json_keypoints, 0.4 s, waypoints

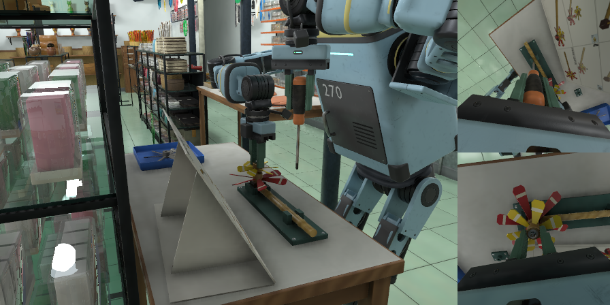R 381 4 98, 1 1 -100, -12 99 1, 25. L 387 231 297, 1 1 -100, 72 -69 0, 29. Base. Camera 800 932 432, -32 -90 -29, -94 34 -2
{"right": {"points": [380.2, 2.4, 218.3, 383.9, -18.5, 98.0, 378.4, 26.1, 98.5]}, "left": {"points": [386.1, 229.8, 417.1, 404.7, 214.5, 297.0, 369.5, 248.4, 297.2]}, "base": [0.0, 0.0, 0.000]}

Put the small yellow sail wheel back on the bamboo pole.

{"right": {"points": [380.2, 2.4, 211.9, 382.4, -6.1, 91.8, 379.9, 13.7, 92.0]}, "left": {"points": [386.0, 229.7, 417.3, 394.3, 224.5, 297.3, 379.8, 238.3, 297.4]}, "base": [-0.2, -0.2, 0.000]}
